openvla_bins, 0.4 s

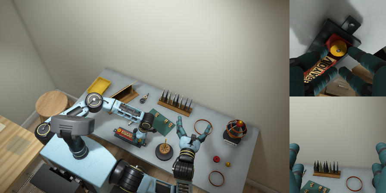R 213 127 1035, 29 -71 64, 95 27 -13, 112, tips 19 -66 131, 19 66 131, -19 66 131, -19 -66 131. L -49 265 1453, -30 60 74, 14 79 -59, 28, tips 19 22 131, 19 -22 132, -19 -8 131, -19 9 131. Base. Camera 1366, -1 -60 -80

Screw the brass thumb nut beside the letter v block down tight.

128 128 128 128 128 128 255 128 128 128 128 128 128 128 128 128 128 128 128 128 128 128 128 128 128 8 128 111 121 128 149 115 128 150 114 128 106 114 128 128 128
